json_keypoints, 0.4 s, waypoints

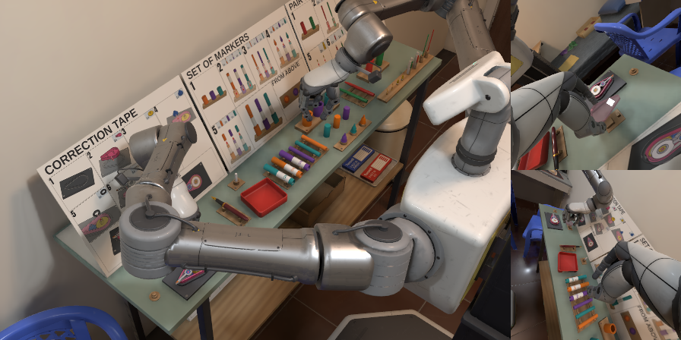R 453 -105 215, 0 0 -100, 70 71 0, 7, tips 16 33 134, 17 67 135, 7 47 80, -11 43 71. L 554 284 47, 4 1 -100, 99 -16 3, 24, tips 14 -22 134, 16 -78 136, 7 -47 71, -11 -45 64. Base. Camera -103 799 1123, 44 -53 -72, -77 -64 0
{"right": {"points": [452.7, -105.0, 335.1, 443.1, -115.0, 215.1, 462.5, -95.5, 215.1], "thumb": [15.7, 33.4, 133.9], "index": [16.8, 67.2, 135.3], "middle": [7.1, 46.9, 80.3], "ring": [-10.9, 43.2, 71.4]}, "left": {"points": [549.3, 283.8, 167.1, 575.5, 280.8, 48.0, 531.6, 288.1, 46.5], "thumb": [13.8, -21.8, 134.1], "index": [16.5, -77.7, 135.6], "middle": [6.7, -47.2, 71.2], "ring": [-10.7, -44.5, 63.9]}, "base": [0.0, 0.0, 0.000]}

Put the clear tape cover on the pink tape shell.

{"right": {"points": [451.9, -104.5, 334.9, 442.3, -114.6, 214.9, 461.7, -95.1, 214.9], "thumb": [15.9, 33.2, 133.9], "index": [15.9, 67.2, 135.4], "middle": [7.0, 46.8, 80.3], "ring": [-10.9, 43.2, 71.5]}, "left": {"points": [483.5, 299.6, 168.4, 502.8, 301.0, 49.0, 473.3, 305.7, 48.1], "thumb": [13.9, -28.0, 133.1], "index": [17.2, -71.0, 134.5], "middle": [6.6, -47.2, 71.1], "ring": [-10.6, -44.6, 63.8]}}
